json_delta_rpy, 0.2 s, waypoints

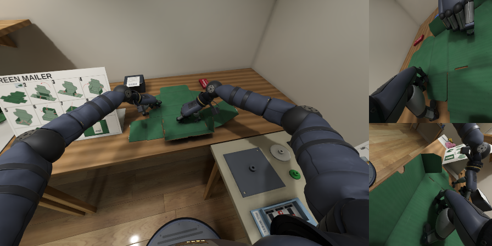R 589 -126 1, 9 1 -100, 5 100 1, 34, tips 15 12 108, 16 79 109, 6 44 75, -10 40 66, -21 39 59. L 715 55 0, 17 0 -99, -52 85 -9, 32, tips 15 -15 108, 16 -79 109, 6 -44 74, -10 -40 66, -21 -39 60. Base. Head -11 47. Camera 124 -14 515, 67 -13 -73, -19 -98 0

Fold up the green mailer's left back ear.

{"right": {"position": {"x": -2.8, "y": -5.6, "z": -17.7}, "rotation": {"roll": -0.5, "pitch": 1.0, "yaw": 0.1}, "grip": 0.45, "thumb": {"thumb_x": 4.0, "thumb_y": -7.2, "thumb_z": 0.0}, "index": {"index_x": -0.2, "index_y": 3.3, "index_z": 1.9}, "middle": {"middle_x": 0.0, "middle_y": -0.9, "middle_z": -0.8}, "ring": {"ring_x": -0.3, "ring_y": 0.2, "ring_z": -0.1}, "little": {"little_x": 0.7, "little_y": -0.1, "little_z": -0.2}}, "left": {"position": {"x": 2.0, "y": -6.2, "z": -2.1}, "rotation": {"roll": 0.2, "pitch": 0.2, "yaw": -0.5}, "thumb": {"thumb_x": 1.9, "thumb_y": -0.3, "thumb_z": 0.5}, "index": {"index_x": 0.0, "index_y": -0.2, "index_z": 0.0}, "middle": {"middle_x": 0.0, "middle_y": 0.0, "middle_z": 0.1}, "ring": {"ring_x": 0.0, "ring_y": 0.1, "ring_z": -0.1}, "little": {"little_x": 0.4, "little_y": 0.0, "little_z": -0.2}}}
